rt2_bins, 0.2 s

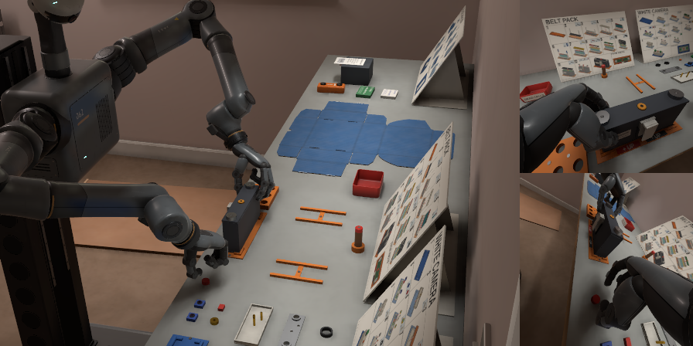R 486 -238 876, 0 0 -100, 53 85 0, 15, tips 17 25 108, 26 68 109, 6 44 75, -13 40 67. L 516 49 918, -1 -50 -86, -100 3 0, 34, tips 16 -19 124, 26 -70 124, 6 -70 124, -14 -43 56. Base. Camera 929 -1412 1789, -23 85 -47, 97 24 -3

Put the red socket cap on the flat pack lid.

0 128 129 120 128 128 128 216 128 128 128 128 128 128 128 128 128 128 128 128 128 128 128 128 128 127 205 127 146 134 128 120 130 128 119 132 128 128 128 128 128 128
